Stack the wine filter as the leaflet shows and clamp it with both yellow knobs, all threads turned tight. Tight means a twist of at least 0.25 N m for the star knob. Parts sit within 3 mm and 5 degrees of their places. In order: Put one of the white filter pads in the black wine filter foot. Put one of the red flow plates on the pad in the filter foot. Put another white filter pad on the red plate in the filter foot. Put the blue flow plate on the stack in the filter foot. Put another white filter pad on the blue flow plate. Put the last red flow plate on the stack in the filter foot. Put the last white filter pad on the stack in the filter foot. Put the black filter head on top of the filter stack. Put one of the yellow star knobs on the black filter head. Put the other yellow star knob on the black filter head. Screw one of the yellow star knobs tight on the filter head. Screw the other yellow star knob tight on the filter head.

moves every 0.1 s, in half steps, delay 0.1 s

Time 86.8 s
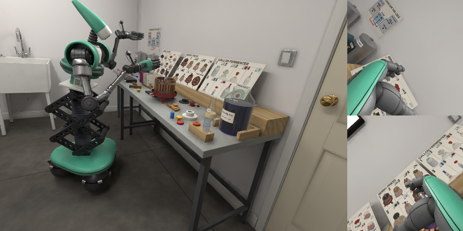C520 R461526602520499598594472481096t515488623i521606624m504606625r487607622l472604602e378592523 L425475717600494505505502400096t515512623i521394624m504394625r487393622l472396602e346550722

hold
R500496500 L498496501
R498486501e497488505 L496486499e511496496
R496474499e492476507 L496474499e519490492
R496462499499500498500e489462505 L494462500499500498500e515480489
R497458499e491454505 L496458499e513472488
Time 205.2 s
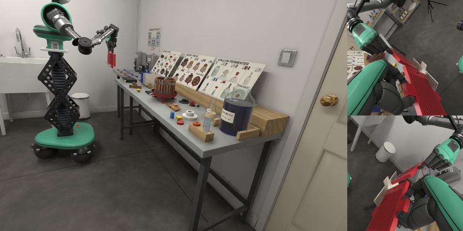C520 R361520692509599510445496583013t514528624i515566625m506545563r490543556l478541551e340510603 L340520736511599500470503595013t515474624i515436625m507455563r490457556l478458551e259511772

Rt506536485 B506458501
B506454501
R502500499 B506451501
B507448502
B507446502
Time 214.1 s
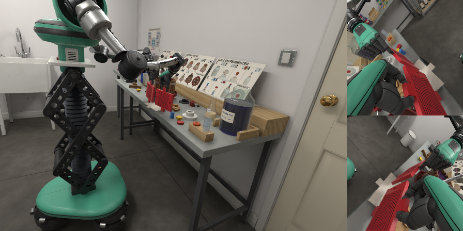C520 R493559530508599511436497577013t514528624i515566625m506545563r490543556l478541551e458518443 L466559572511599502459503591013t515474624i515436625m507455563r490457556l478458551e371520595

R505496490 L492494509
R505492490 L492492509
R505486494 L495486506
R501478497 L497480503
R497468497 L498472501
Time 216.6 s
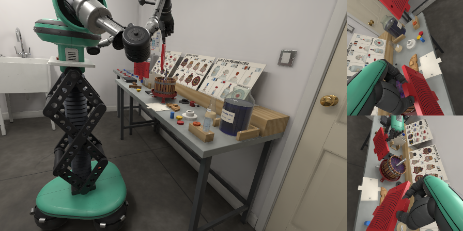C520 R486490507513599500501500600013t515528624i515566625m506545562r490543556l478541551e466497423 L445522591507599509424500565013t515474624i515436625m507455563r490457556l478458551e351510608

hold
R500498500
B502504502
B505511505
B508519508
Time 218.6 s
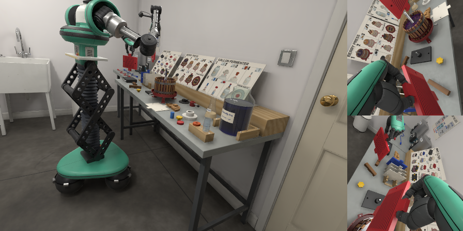C520 R459490624513599503476500597013t515528624i515566625m506545562r490543556l478541551e460497541 L399522695505599511410499544013t515474624i515436625m507455563r490457556l478458551e301510690

B520550521
B518543518
B515536515
B512530512
B509523510
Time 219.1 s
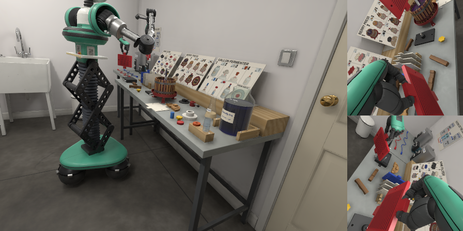C520 R446490657512599504469500595013t515528624i515566625m506545562r490543556l478541551e454497570 L380522724504599511407499537013t515474624i515436625m507455563r490457556l478458551e286510709

B506514506
B503506503
hold
hold
hold
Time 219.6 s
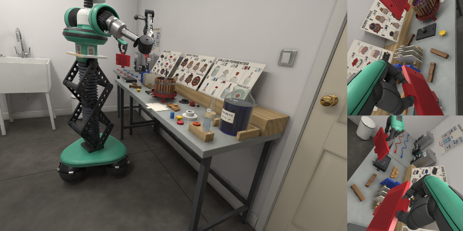C520 R444490661512599504468500595013t515528624i515566625m506545562r490543556l478541551e453497575 L378522727503599511407499536013t515474624i515436625m507455563r490457556l478458551e283510712

hold
hold
L506492506498494501500
L516484510496488499500
L533478517493478498500
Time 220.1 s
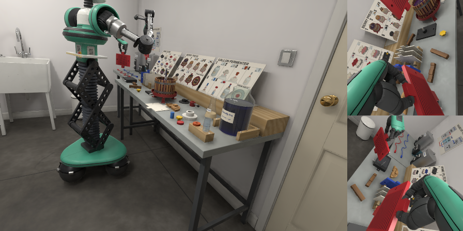C520 R443490661512599504468500595013t515528624i515566625m506545562r490543556l478541551e453497575 L378521728503599510406499534013t515474624i515436625m507455563r490457556l478458551e285509713

L546478528489470499500
L560484540487462498500
L572490549485456498500
L579500551485454498500
L582510548484454496500
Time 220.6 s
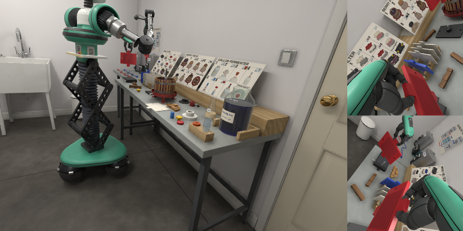C520 R444490661512599504468500595013t515528624i515566625m506545562r490543556l478541551e453497575 L393518737502600499400502502013t515474624i515436625m507455563r490457556l478458551e301509716

L581520546486452496500
L581526544487452498500
L579532540487458498500
L576540537489462497500
L571550528492470496500
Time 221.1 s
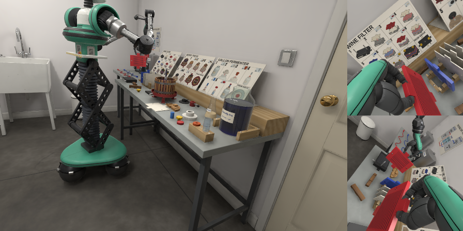C520 R444490661512599504468500595013t515528624i515566625m506545562r490543556l478541551e453497575 L415525748505599487408500462013t515474624i515436625m507455563r490457556l478458551e320508715

Rt502536485i507464482 L564554518495480497500
L554558504497488499500
L542556495
L529554487
Rt507536485 L519548481501498497500
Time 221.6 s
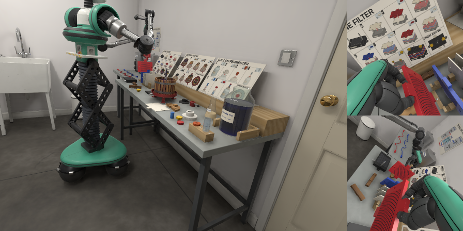C520 R444490661512599504468500595012t511528624i516566625m506545562r490543556l478541551e453497575 L430540751508598484414499450013t515474624i515436625m507455563r490457556l478458551e331508710

L512542479
L509534482
L506524486
Rt509536485 L503514491
L501506496
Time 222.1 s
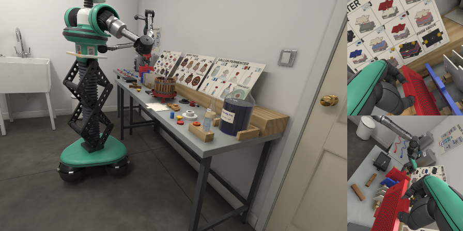C520 R444490661512599504468500595012t511528624i516566625m506545562r490543556l478541551e453497575 L433549746509598484414500449013t515474624i515436625m507455563r490457556l478458551e331512707

hold
L500498500
hold
hold
L501502497
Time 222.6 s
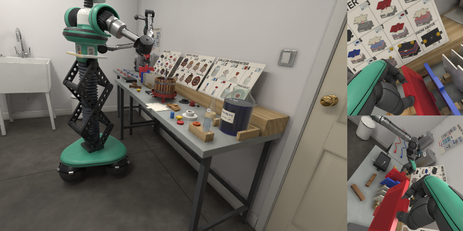C520 R444490661512599504468500595013t514528625i516566625m506545562r490543556l478541551e453497575 L433550746509598484414500449013t515474624i515436625m507455563r490457556l478458551e331512707

L503506495497500499500
L504510492496500499500
L504510492496500499500
L503508495497500499500
hold
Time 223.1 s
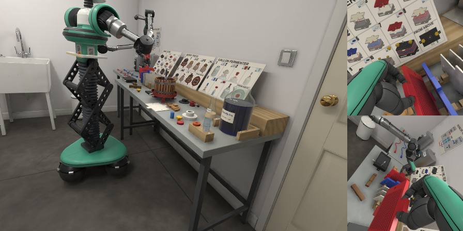C520 R444490661512599504468500595013t514527625i516566625m506545562r490543556l478541551e453497575 L434552744509598482414499449013t515474624i515436625m507455563r490457556l478458551e332512706

L499504498
L499504498
L498506501
L498504501
hold
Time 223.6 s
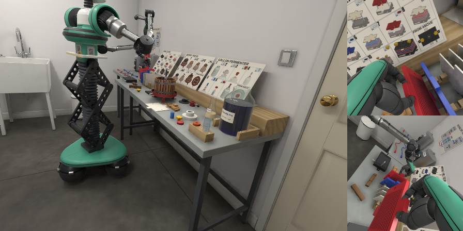C520 R444490661512599504468500595013t514527625i516566625m506545562r490543556l478541551e453497575 L434554744510598482414499449013t515474624i515436625m507455563r490457556l478458551e332513706

hold
Rt507537484
hold
hold
hold
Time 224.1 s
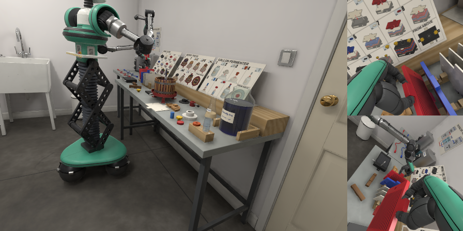C520 R444490661512599504468500595013t516527625i516565625m506545562r490543556l478541551e453497575 L434554744510598482414499449013t515474624i515436625m507455563r490457556l478458551e332513706

hold
L498498501
hold
hold
hold
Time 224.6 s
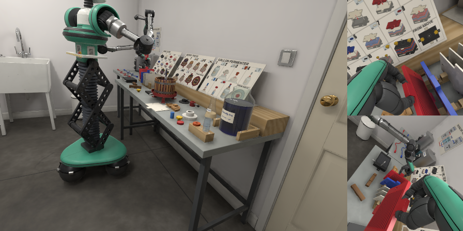C520 R444490661512599504468500595013t517527625i516565625m506545562r490543556l478541551e453497575 L434554744510598482414499449013t515474624i515436625m507455563r490457556l478458551e332513706

L499498503
Rt503537484i506465483 L497498505
L495498506
L495498506
L497498503503500501500
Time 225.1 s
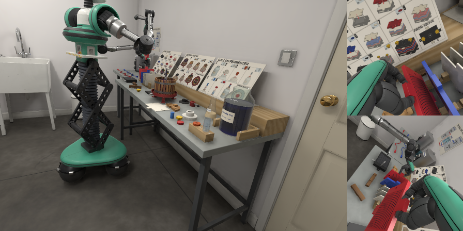C520 R444490661512599504468500595013t516527625i516565625m506545562r490543556l478541551e453497575 L433554746510598482414499449013t515474624i515436625m507455563r490457556l478458551e332512706

L500498500505500503500
L503498495508500504500
L503498491510500505500
L505498488510500505500
L505498488510500505500
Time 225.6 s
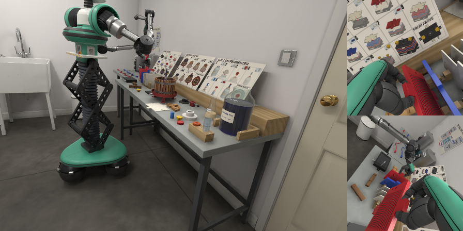C520 R444490661512599504468500595013t516527625i516565625m506545562r490543556l478541551e453497575 L434554744506599490414500449013t515474624i515436625m507455563r490457556l478458551e332513706

L505498488511500507500
L505498490511500507500
L505498490510500505500
L505500490510500505500
L503500491510500505500
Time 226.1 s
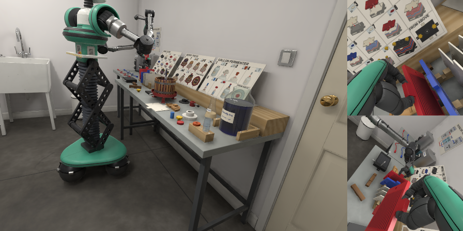C520 R444490661512599504468500595013t516527625i516565625m506545562r490543556l478541551e453497575 L435554742501600498414500449013t515474624i515436625m507455563r490457556l478458551e334513705

L503500491508500506500
L505502490508500506500
L505502490508500504500
L503502491508500504500
L504502492505500503500
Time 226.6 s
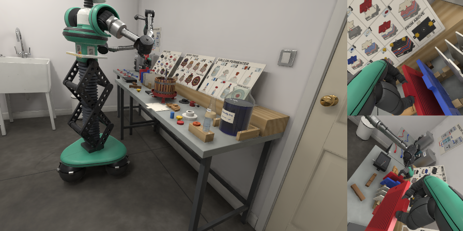C520 R444490661512599504468500595013t516527625i516565625m506545562r490543556l478541551e453497575 L436555740496600506414500449013t515474624i515436625m507455563r490457556l478458551e335513704

L504502492505500503500
L502504493505500503500
L502504493505500503500
L504504492505500503500
L504502492
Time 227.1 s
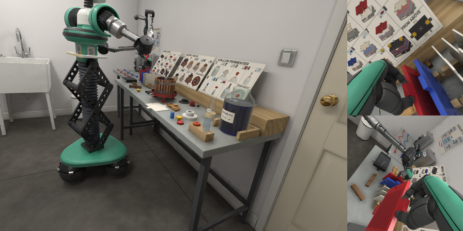C520 R444490661512599504468500595013t516527625i516565625m506545562r490543556l478541551e453497575 L437556738494599510414500449013t515474624i515436625m507455563r490457556l478458551e337513702

L502502493503500501500
Rt503537484
hold
hold
L498502501
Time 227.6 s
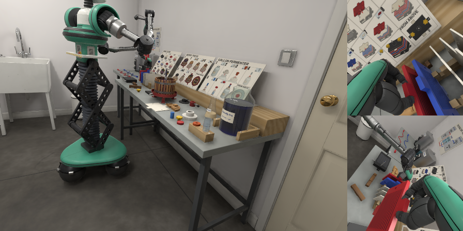C520 R444490661512599504468500595013t515527625i516566625m506545562r490543556l478541551e453497575 L438557738493599512414500449013t515474624i515436625m507455563r490457556l478458551e337513702

L500506500
L500508500
L500510500
L500510500
L499506498
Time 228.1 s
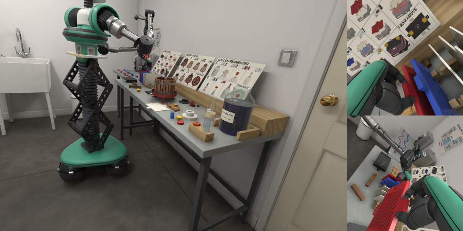C520 R444490661512599504468500595013t515527625i516566625m506545562r490543556l478541551e453497575 L438559738493599512414500449013t515474624i515436625m507455563r490457556l478458551e337514702

L499502498
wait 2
L498500501t502472490i505529487
Lt500490498i501511497
Lt500501500i500499500
Lt500501500
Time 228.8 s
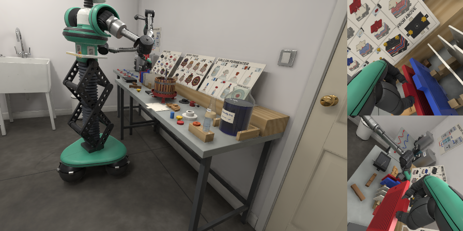C520 R444490661512599504468500595013t515527625i516566625m506545562r490543556l478541551e453497575 L438560738493599512414500449015t515475625i515435626m507455563r490457556l478458551e337514701

Lt500501500i500499500
L500498500t500502500i500498500
L500492500t500505500i500495500m500500502r500501501l500501501
L500484500t500509500i500489500m500501506r500503503l500500503
L498474501t500509500i500489500m500502507r500502506l501502505
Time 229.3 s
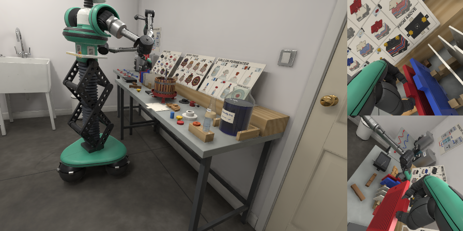C520 R444490661512599504468500595013t515527625i516566625m506545562r490543556l478541551e453497575 L438558738493599512414500449024t515481625i515428626m507456566r490459557l478459552e337513702

L496464501t500505500m499501507r500501504l500501503
R500500506500504500500 L487450506499498498500m499500505r500500503l501502504
R500502515500510500500 L476438511501496496500r500500502
R501502523500516500500 L460432519502494493500m500499502l501501503
R502504533500524500500 L443432526502492493500r500500502
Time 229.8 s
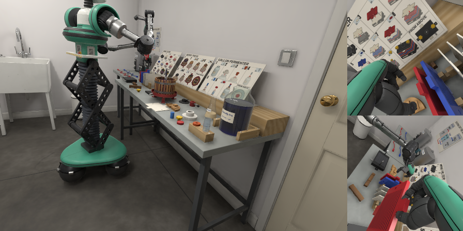C520 R444491665512599503476500597013t515527625i516566625m506545562r490543556l478541551e453497577 L431543741497599513416504446033t515486625i515420626m506456574r490460563l479461558e332513705

R503508543500532500500 L424436532501490491500r500500502
R503510551499536498500 L409442537503488489500r500500502l500500501
R503510558501540497500 L395450541503486489500e404506521
R504512560501542497500 L387458541503486489500r500500501
R504514560500542500500 L385464540502486487500
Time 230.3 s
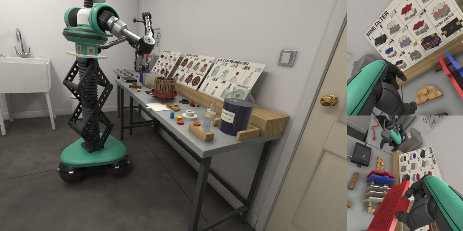C520 R446494677513599498508501600013t515527625i516566625m506545562r490543556l478541551e453496589 L409530750505599515423514438033t515486625i515420626m506456574r490460566l479461560e309515711

R504516560500542500500 L384468538500486487500
R504516560501544497500 L388472537501486489500
R504516560501544497500 L394476535503488489500
R503518558501542497500 L407480531501490491500
R503520558499542498500 L426484525502492493500
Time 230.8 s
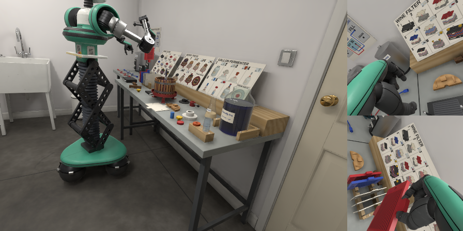C520 R447499693512599493546501589013t515527625i516566625m506545562r490543556l478541551e450496606 L380522760515597518433523430033t515486625i515420626m506456574r490460566l479461560e282513709

R503522558499544498500 L447488518501494496500
R503522558499544498500 L466494511501496497500
R502528560499542498500 L483496505499498498500
R501534563500538500500
R496542562502534499500
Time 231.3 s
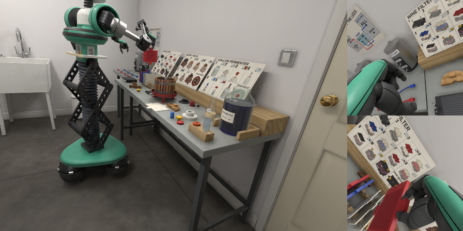C520 R448506709509599488576501565013t514527625i516566625m506545562r490543556l478541551e441494624 L372521763517597519436526428033t515486625i515420626m506456574r490460566l479461560e274511707

R496548560501528497500e469480549
R496546554499520498500e473478542
R497540545502514499500t506537484
R495534533502508499500
R496524520
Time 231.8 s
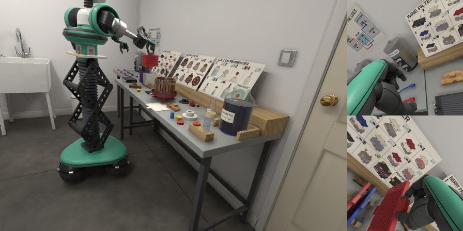C520 R447518722507599486587500550013t515527625i516566625m506545562r490543556l478541551e433491634 L372521763517597519436526428033t515486625i515420626m506456574r490460566l479461560e275511707

R497512509
hold
hold
hold
R502508499
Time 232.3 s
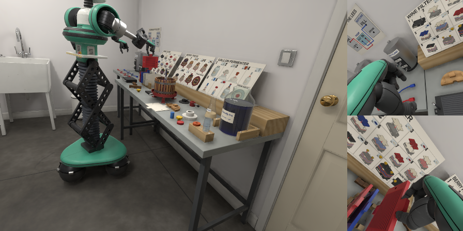C520 R447520723508599487587500550013t516527625i516565625m506545562r490543556l478541551e432491635 L372521763517597519436526428033t515486625i515420626m506456574r490460566l479461560e275511707

R501520497501502502500
R501534497
R501542497503502501500
R501548496503502503500
R501550496503502503500
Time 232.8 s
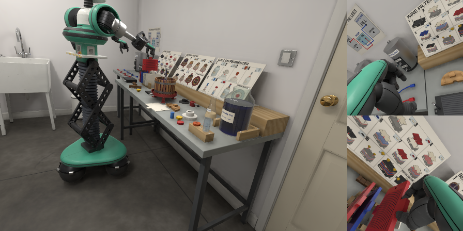C520 R447529723506599488587501549013t516527625i516565625m506545562r490543556l478541551e432496633 L372521763517597519436525428033t515486625i515420626m506456574r490460566l479461560e275511707

R502548493508502504500
R505546490510502505500
R507542487513500507500
R507540487513500509500e514526464
R509540487513500509500e514524464
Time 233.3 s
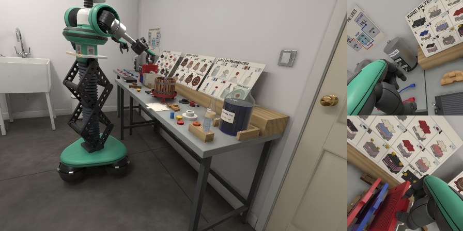C520 R448542721500600497588501548013t516527625i516566625m506545562r490543556l478541551e433503626 L372521763517597519436526428033t515486625i515420626m506456574r490460566l479461560e275511707

R507538487513500507500e510524465
R503532491509500503500
R501526496505500503500
R501518497
R502510499
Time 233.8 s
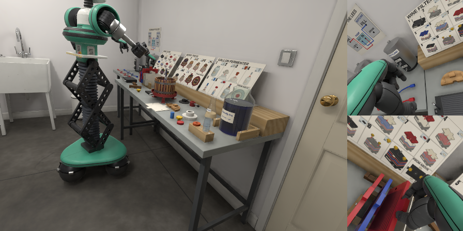C520 R449550719497600503588501548013t515527625i516566625m506545562r490543556l478541551e434508620 L372521763517597519436526428033t515486625i515420626m506456574r490460566l479461560e275511707

hold
hold
hold
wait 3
Rt504538483
hold
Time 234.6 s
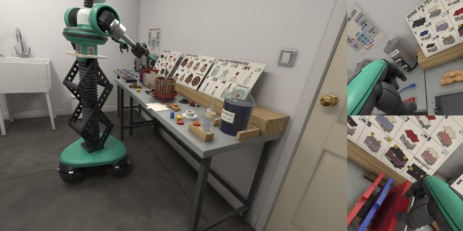C520 R449551719497600503588501548013t515527625i516566625m506545562r490543556l478541551e434508620 L372521763517597519436526428033t515486625i515420626m506456574r490460566l479461560e275511707

hold
hold
R499502498
R499506498
R499506498501500502500
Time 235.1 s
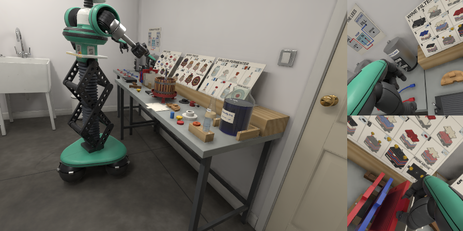C520 R449552719497600503588501548013t515528625i516566625m506545562r490543556l478541551e434508620 L372521763517597519436526428033t515486625i515420626m506456574r490460566l479461560e275511707

R500504500
R500504500
hold
hold
hold
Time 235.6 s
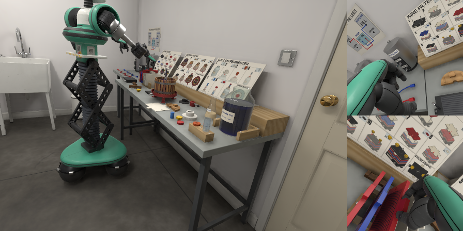C520 R449553719496600504588502548013t515528625i516566625m506545562r490543556l478541551e434509620 L372521763517597519436526428033t515486625i515420626m506456574r490460566l479461560e275511707

R501498497
R503498495
R504498492497500499500
hold
R500498500495500497500
R497500503492500496500
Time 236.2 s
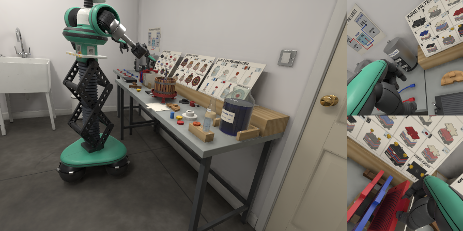C520 R450553718497600501588502548013t515528625i516566625m506545562r490543556l478541551e434508620 L372521763517597519436526428033t515486625i515420626m506456574r490460566l479461560e275511707

R495498506492498496500
R497498505494498495500
R497500505494500495500
R497502503494500495500
R497504503492500496500
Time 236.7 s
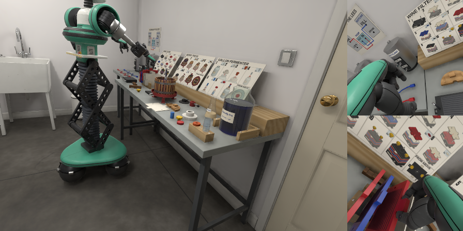C520 R449553719501600495587501549013t515527625i516566625m506545562r490543556l478541551e432507624 L372521763517597519436526428033t515486625i515420626m506456574r490460566l479461560e275511707

R495504506493500498500 L500500500
R496506508493500498500
R496508508495500497500
R495512506493500498500
R497514505493500498500
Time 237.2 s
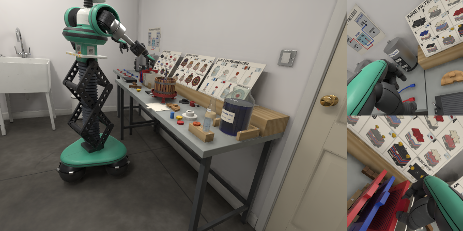C520 R448553721504599491588501548013t515527625i516565625m506545562r490543556l478541551e430505628 L372521763517597519436526428033t515486625i515420626m506456574r490460566l479461560e275511707

R497516505493500498500
R499518504493500498500
R499520504494500500500t506538483i506466484
R499522504494500500500
R499524504494500500500
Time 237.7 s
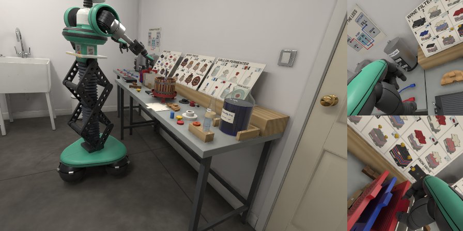C520 R447553722508599487587500549013t515526625i515564624m506545562r490543556l478541551e427503632 L372521762517597519436526428033t515486625i515420626m506456574r490460566l479461560e275511707

R501526502
hold
R506524498495502504500
hold
R508524498
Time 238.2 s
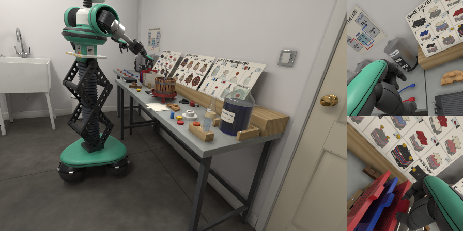C520 R446553723508599486587500548014t515525625i515564624m506545562r490543556l478541551e426503633 L372520762517597519436526428033t515486625i515420626m506456574r490460566l479461560e275511707

hold
R505522494498500501500
R503518495499500498500
R500514494499502498500
R498508494501502497500
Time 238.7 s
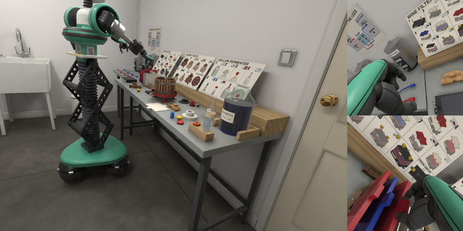C520 R446553722510599486588498548014t515525625i516564624m506545562r490543556l478541551e426504632 L372521763517597519436526428033t515486625i515420626m506456574r490460566l479461560e275511707

R498504494501500496500
R496500495501500496500
R496496495501500496500
R495494497503500497500
R497494499t504538484
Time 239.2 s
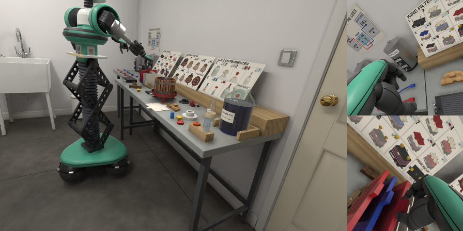C520 R445553722514598488587494548013t515526624i516565625m506545562r490543556l478541551e427505630 L372521763517597519436525428033t515486625i515420626m506456574r490460566l479461560e275511707

hold
hold
hold
R500500500498500501500
R501500502499500503500
